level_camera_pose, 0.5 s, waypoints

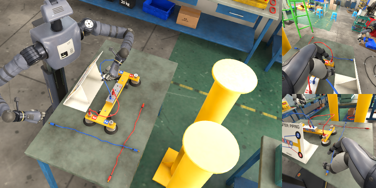R -491 1426 940, 14 69 71, 98 0 -19, 16, tips 16 25 124, 15 68 126, 7 44 74, -10 40 66, -21 39 59. L -122 1324 1182, -71 70 -11, -15 0 99, 15, tips 15 -26 124, 15 -68 126, 7 -43 74, -10 -41 65, -21 -39 59. Base. Camera 2478, 8 78 62, 99 -11 0
R377857485514569571598500481016t500500500i500500500m500500500r500500500l500500500 L469831545429570489485500599015t500500500i500500500m500500500r500500500l500500500 B500500500

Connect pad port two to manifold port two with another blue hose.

R377856485514569571598500481016i501499500 Lt499500500l500500499 B516498370
